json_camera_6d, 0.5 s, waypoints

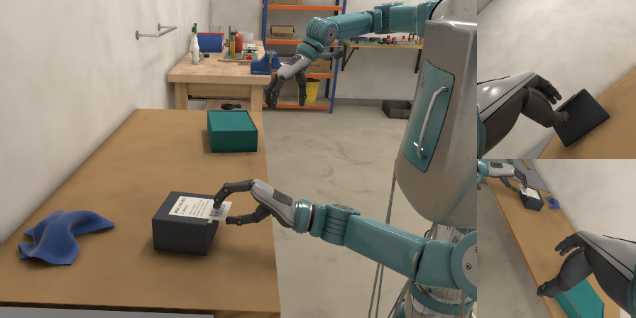R 140 -160 1104, -3 92 40, -91 14 -39, 83, tips 15 -2 124, 21 96 126, 4 96 126. L -24 104 774, -87 38 33, 47 84 27, 29, tips 15 -26 124, 21 -69 125, 4 -70 125. Base. Camera 1331, 2 -92 -40
{"right": {"position": [0.140, -0.160, 1.104], "rotation": [0.419, 0.375, -0.827, -0.908, 0.144, -0.395], "gripper": 0.083, "thumb": [0.015, -0.002, 0.124], "index": [0.021, 0.096, 0.126], "middle": [0.004, 0.096, 0.126]}, "left": {"position": [-0.024, 0.104, 0.774], "rotation": [0.169, -0.388, 0.906, 0.472, 0.839, 0.271], "gripper": 0.029, "thumb": [0.015, -0.026, 0.124], "index": [0.021, -0.069, 0.125], "middle": [0.004, -0.070, 0.125]}, "base": [0.000, 0.000, 0.000]}

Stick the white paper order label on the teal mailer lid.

{"right": {"position": [0.140, -0.160, 1.104], "rotation": [0.419, 0.374, -0.827, -0.907, 0.144, -0.395], "gripper": 0.083, "thumb": [0.015, -0.001, 0.124], "index": [0.021, 0.095, 0.126], "middle": [0.004, 0.095, 0.125]}, "left": {"position": [-0.027, 0.105, 0.774], "rotation": [0.169, -0.388, 0.906, 0.472, 0.839, 0.271], "gripper": 0.023, "thumb": [0.015, -0.028, 0.124], "index": [0.021, -0.066, 0.125], "middle": [0.004, -0.065, 0.125]}, "base": [0.000, 0.000, 0.000]}
